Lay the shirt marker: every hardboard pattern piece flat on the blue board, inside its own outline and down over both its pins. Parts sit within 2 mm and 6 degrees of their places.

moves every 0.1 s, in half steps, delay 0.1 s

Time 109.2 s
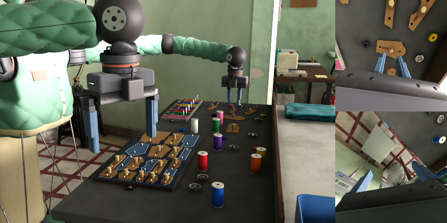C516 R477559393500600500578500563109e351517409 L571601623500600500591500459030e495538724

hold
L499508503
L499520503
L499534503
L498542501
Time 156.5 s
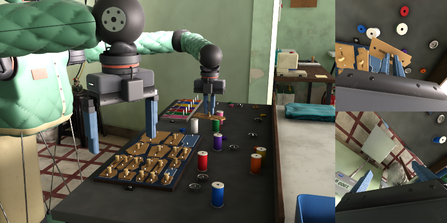C516 R477559393500600500578500563109e350516408 L534593559500600500593500462011e512531684

L457498466500578500500e510506459
L457500466500578500500e509506457
L457504466500576500500e509514457
L457514466500576500500e509520457
L463528470500570500500e508520460
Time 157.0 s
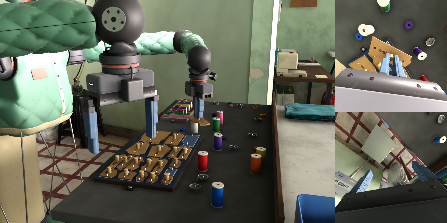C516 R477559393500600500578500563109e350515408 L522594548501600500539500408011e514532674

L469538477500556500500
L477536482498542501500
L486528490498524501500
L491522497500512500500
L496508501500504500500
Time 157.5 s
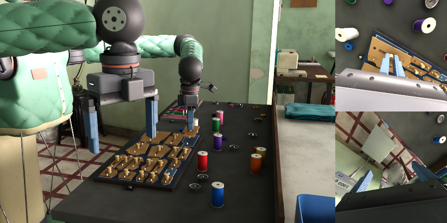C516 R477559393500600500578500563109e351516408 L516603542500600500500500400011e515537669

hold
hold
L499498503500500500500
hold
L501504502
L501510504
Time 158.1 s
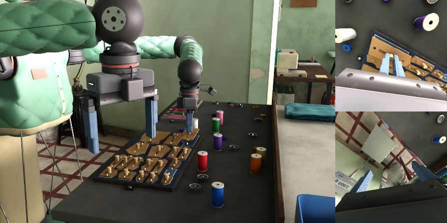C516 R477559393500600500578500563109e350516408 L516605542500600500498500400011e515537669

L499516504
L499518503
L499518503
L499516503
L499510503
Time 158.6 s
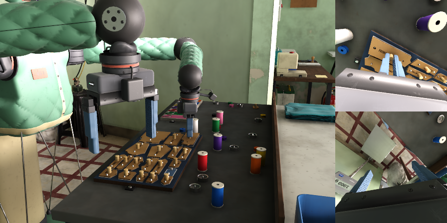C516 R477559393500600500578500563109e350516408 L516609542500600500499500400011e515540669

L499506503500500500510
hold
hold
hold
L501496502
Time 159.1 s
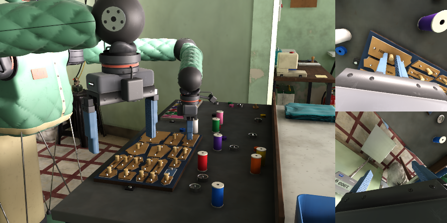C516 R477559393500600500578500563109e350516408 L516611542500600500499500400021e515541668

L501484502e502492487
L502470506500500500509
L507454515
L516444530
L534444552500498500500
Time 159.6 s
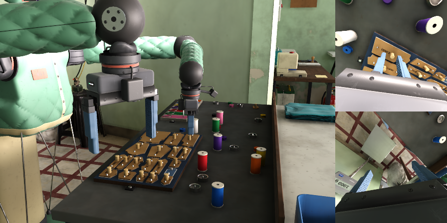C516 R477559393500600500578500563109e350516408 L517604544500600500498500400030e515537670

L549456572500496500500e490488558
L563474589500496500500e485492570
L571488599500496500500e482500573
L575498606500496500500e479512577
L575496606500496500500e478506568
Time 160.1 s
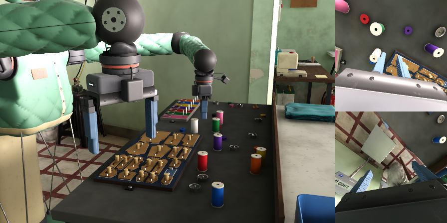C516 R477559393500600500578500563109e350516408 L532597565500600500502500400030e511534688

L576498608500494500500e477506564
L573498606e477508558
L575496606499496498500e477506556
L576498608499494498500e477504550
Re518502503 L573498604
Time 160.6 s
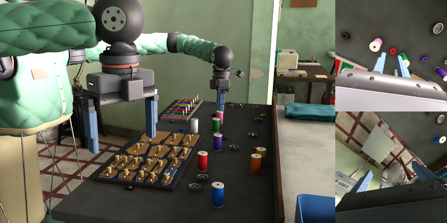C516 R477559393500600500578500563109e350516408 L552597593500600500506500400030e503534708

L576498609502496499500e481510538
L575494606502494499500e486512528
L576502608500494500500e485514526
L575498606500496500500e489506518
L576498608500496500500e490510516
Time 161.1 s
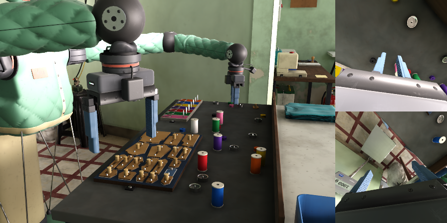C516 R477559393500600500578500563109e350516408 L573597620500600500510500401030e497535721

L575496606499494498500e496506508
L573496606e497502505
L572498603502496499500e504506494
L574496602502496499500e505504490
L568500597502496499500e510504484
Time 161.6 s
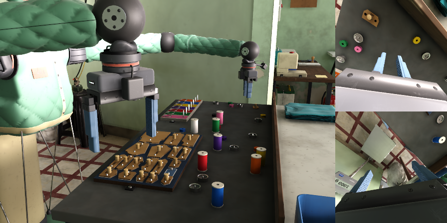C516 R477559394500600500578500563109e350515408 L593597648499600500514500401030e493535727

L565500594501494497500
L552504573
L537512555
L521512531500498500500
L509510514
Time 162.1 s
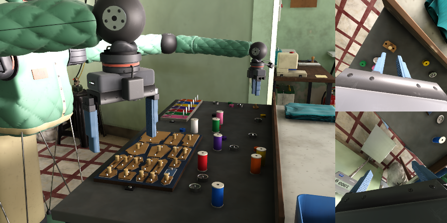C516 R477559394500600500578500563109e350516408 L607599668500600500517500402030e493537726

hold
L500498500
hold
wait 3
L497496499
L497496497
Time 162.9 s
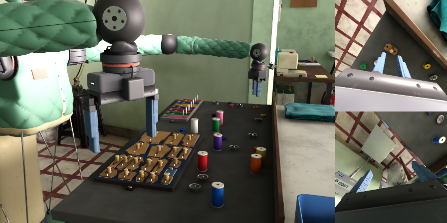C516 R477559394500600500578500563109e351516408 L608601669500600500518500402030e494538726

hold
hold
hold
L496506501
L496518501
L498532501
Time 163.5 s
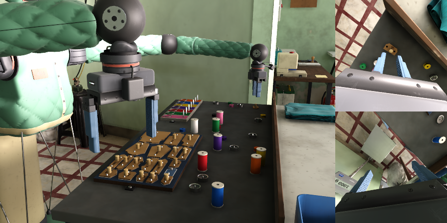C516 R477559394500600500578500563109e351516408 L608602669500600500518500402030e494538726

L498540501e516512478
L498542501e512514479
L498534501
L496522499
L497508499499500498470
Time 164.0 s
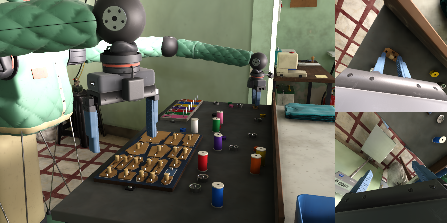C516 R477559394500600500578500563109e350516408 L608613669500600500518500402030e494541725

hold
hold
hold
hold
L498484501
L497468499
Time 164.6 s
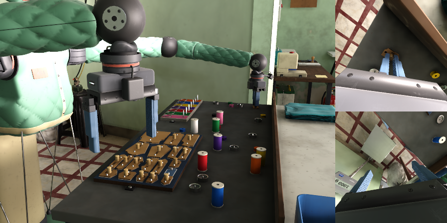C516 R477559394500600500578500563109e350516408 L608613669500600500518500402011e494542725

L495446497
L494430494500498500500
L485422480500490500500
L474430460501482502500e511476482
L461450435501472502500e514482479
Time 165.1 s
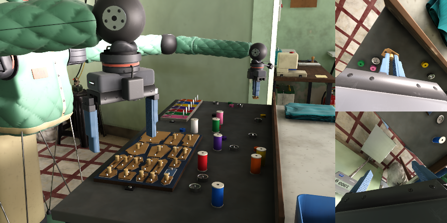C516 R477559394500600500578500563109e350516408 L605597665500600500525500403011e493536726

L449468411500462500500e514492479
L437486394500452500500e518496473
L433492387500448500500e521500468
L433496387500448500500e523502463
L432498385498448501500e526500458
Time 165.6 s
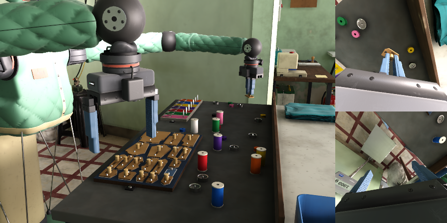C516 R477559393500600500578500563109e351516408 L590593637501600501563500422011e495534723

L433498387498448501500e529502453
L432496384498448501500e529500448
L430496384500446500500e533502441
L432498385501446502500e535500434
L432498385499448503500e535500429
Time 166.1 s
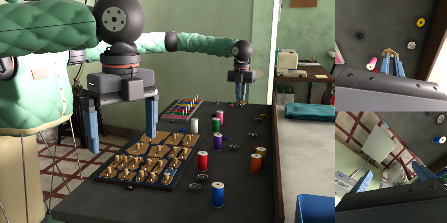C516 R477559393500600500578500563109e350515408 L573593607500600501592500460011e501533712

L431500388498448501500e533500428
L434498389500448500500e532500424
L433496387500446500500e534502413
L433494387498446501500e533500409
L431498386498446501500e530500408
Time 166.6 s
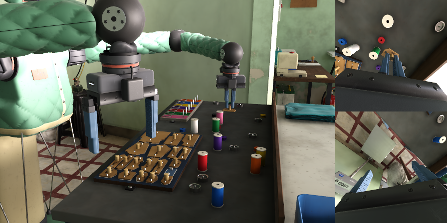C516 R477559393500600500578500563109e350516408 L557593580500600501600500502011e507531699

L432496385500448500500e529500402
L434498389500448500500e525502399
L432498385498446501500e522504396
L434498389498448501500e519508393
L432496385498448501500e515504387
